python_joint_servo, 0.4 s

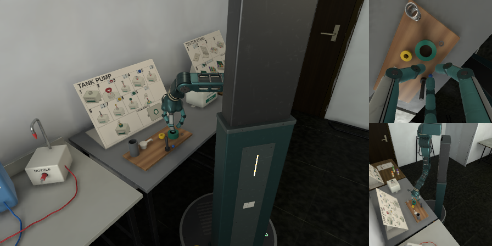R joints -82 -17 111 -27 -63 -135, 161 238 90, 0 -1 -100, -73 -68 0, 24, tips 0 -20 153, 17 10 152, -18 10 153. Torso joints 823. Base. Camera -737 350 692, 83 -15 -54, -20 -98 -3
arm.servo_j([-1.428, -0.305, 1.934, -0.476, -1.105, -2.361])
arm.gripper.move(0.024)
arm.move_thumb(0.000, -0.020, 0.153)
arm.move_index(0.017, 0.010, 0.152)
arm.move_middle(-0.018, 0.010, 0.153)
torso.move(0.823)
base.move(0.000, 0.000, 0.000)

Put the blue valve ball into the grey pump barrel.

arm.servo_j([-1.646, -0.272, 1.792, -0.542, -1.057, -2.196])
base.move(0.000, 0.000, -0.001)
